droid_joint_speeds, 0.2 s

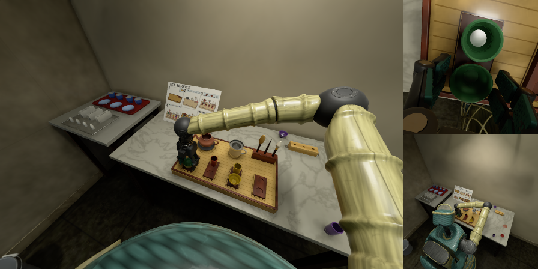R joints 103 1 75 109 -82 -72 111, 493 254 79, 0 0 -100, -10 -99 0, 67. Torso joints 619. Base. Camera 128 31 654, 69 28 -67, 38 -93 0

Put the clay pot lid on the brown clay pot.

[0.02, 0.01, 0.01, 0.00, 0.02, -0.01, -0.01, 0.40, 0.001, 0.000, 0.000, 0.00]
